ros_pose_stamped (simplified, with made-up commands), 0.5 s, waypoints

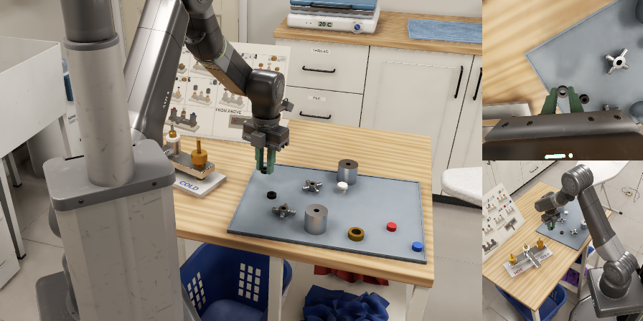R 330 -461 56, 0 0 -100, -88 -48 0, 21. Base. Camera -660 67 737, 78 -36 -51, -42 -91 0
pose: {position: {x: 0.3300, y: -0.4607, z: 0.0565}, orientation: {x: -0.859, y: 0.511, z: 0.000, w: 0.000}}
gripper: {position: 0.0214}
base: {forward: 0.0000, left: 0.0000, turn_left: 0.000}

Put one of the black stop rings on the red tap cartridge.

pose: {position: {x: 0.4624, y: -0.3391, z: 0.1403}, orientation: {x: -0.859, y: 0.511, z: 0.001, w: 0.001}}
gripper: {position: 0.0134}
base: {forward: -0.0001, left: 0.0002, turn_left: 0.000}
